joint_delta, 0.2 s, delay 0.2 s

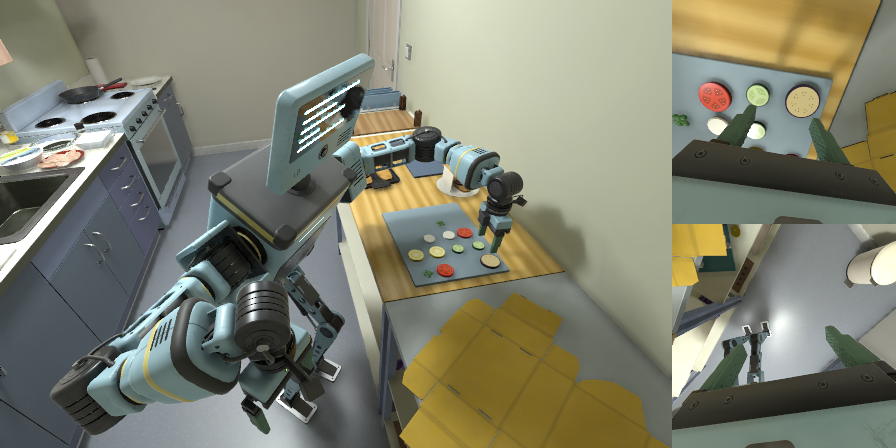R joints 156 77 -95 113 112 -115 41, 378 -411 256, 0 0 -100, 0 -100 0, 110. L joints -50 131 76 82 99 -87 68, 580 349 81, -1 0 -100, 59 -81 0, 75. Torso joints 389. Base. Camera 613 -578 823, -43 65 -62, 86 52 -6

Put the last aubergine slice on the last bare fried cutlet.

R500500500500500500500500 L458562487426499546487500 B500500500
